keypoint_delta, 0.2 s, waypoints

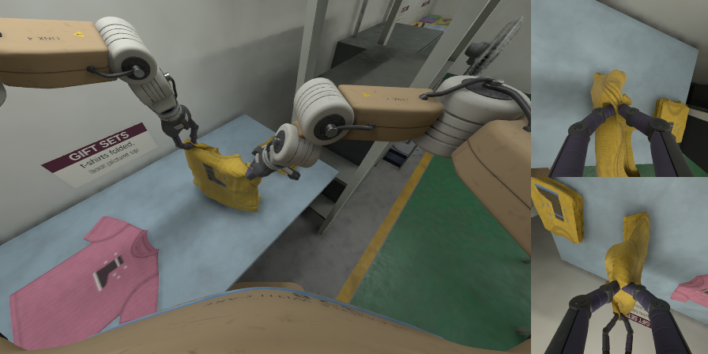R -38 396 344, -39 78 48, -47 28 -84, 0, tips 0 -6 147, 0 10 148. L -246 397 456, -2 95 32, 47 -28 84, 0, tips 0 5 146, 0 -11 148. Base. Head 0 52. Camera 685, 0 79 61, 100 0 0

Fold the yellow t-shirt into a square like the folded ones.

R487525477500501499500501499t500528482i500459472 L487525477502498503498500495t500474483i500542472 B500500500
